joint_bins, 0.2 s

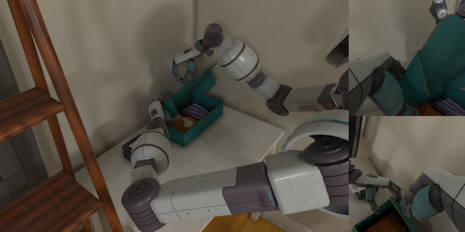R joints 70 25 -22 101 46 -94 2, 792 -142 335, 5 3 -100, 85 53 6, 0, tips 21 52 153, 30 67 155, 6 63 154. L joints 81 33 -81 86 -10 -9 117, 847 -80 163, 23 -76 -61, -87 13 -48, 78, tips 22 -10 154, 30 -109 155, 6 -109 155. Torso joints 497. Base. Camera 7 776 999, 55 -60 -58, -74 -67 -1

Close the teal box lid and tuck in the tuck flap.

119 131 132 138 127 135 129 0 128 128 128 128 128 128 128 128 128 128 128 128 128 128 128 128 137 128 128 128 128 128 128 128 128 128 128 128 128 128
